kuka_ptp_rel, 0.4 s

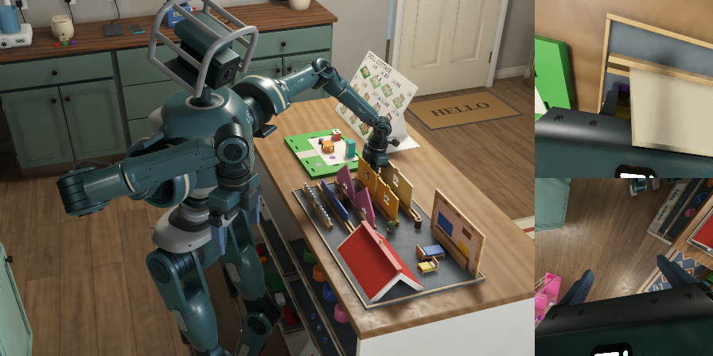R joints 151 62 -123 107 -59 105 -139, 365 -321 459, 0 0 -100, 0 100 0, 110. L joints 61 90 -108 71 -67 54 22, 237 636 25, -9 -10 -99, 78 -63 0, 19. Torso joints 470. Base. Camera 973 -1088 1213, -48 69 -54, 83 56 -2

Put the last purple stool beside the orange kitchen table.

L: PTP_REL {A1 2.73, A2 5.19, A3 4.86, A4 5.05, A5 -4.93, A6 6.41, A7 2.68}
L: GRIP(0.2)
